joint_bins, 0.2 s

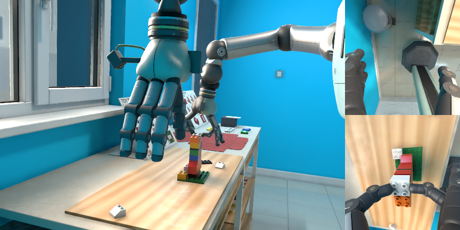R joints 112 61 -121 106 -69 1 -52, 531 -371 161, 15 1 -99, -98 -9 -15, 25, tips 0 -25 130, 23 89 140, 0 18 129, -23 78 145. L joints 138 58 -125 133 -80 22 -111, 394 289 280, 0 0 -100, 0 -100 0, 126, tips 0 76 145, 23 -74 147, 0 -74 147, -23 -74 147. Torso joints 746. Base. Camera 214 725 373, 36 -93 -12, -93 -36 5

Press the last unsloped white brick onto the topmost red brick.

124 127 127 124 132 127 126 20 128 128 128 128 128 128 128 128 128 128 128 128 127 127 128 127 128 128 128 255 128 128 128 128 128 128 128 128 128 128 128 128 128 128 128 128
